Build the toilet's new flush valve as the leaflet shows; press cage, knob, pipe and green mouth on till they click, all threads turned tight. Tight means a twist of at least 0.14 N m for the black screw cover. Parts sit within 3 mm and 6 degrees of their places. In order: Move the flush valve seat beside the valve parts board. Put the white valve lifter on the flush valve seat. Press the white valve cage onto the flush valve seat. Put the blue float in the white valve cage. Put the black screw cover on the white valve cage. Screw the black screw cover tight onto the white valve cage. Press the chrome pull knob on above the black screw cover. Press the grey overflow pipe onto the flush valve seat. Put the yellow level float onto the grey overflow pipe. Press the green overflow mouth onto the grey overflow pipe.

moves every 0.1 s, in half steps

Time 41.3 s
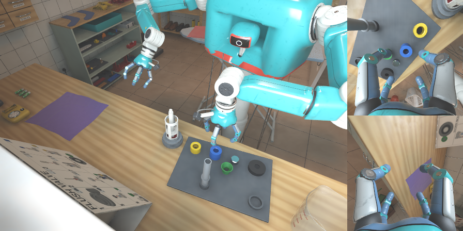C544 R453633453453579459412456516081t500452623i547500623m500547623r453500623e462577544 L537638372500600500416500555076t500545623i545500623m500455623r455500623e605581345

L500564500
L500558500
L501548502
L501526502500500500500
L501506502
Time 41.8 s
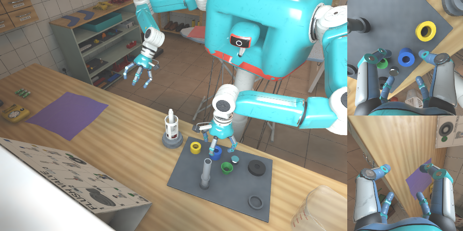C544 R453633453453579459412456516081t500452623i547500623m500547623r453500623e462577544 L537651372500600500416500555076t500545623i545500623m500455623r455500623e605588347

hold
hold
L499516503t500496500i496500500m500504500r504500500
L498536504t500495500i495500500m500505500r505500500
L499540503i495500500
L501530502t500495500i495500500m500505500r505500500
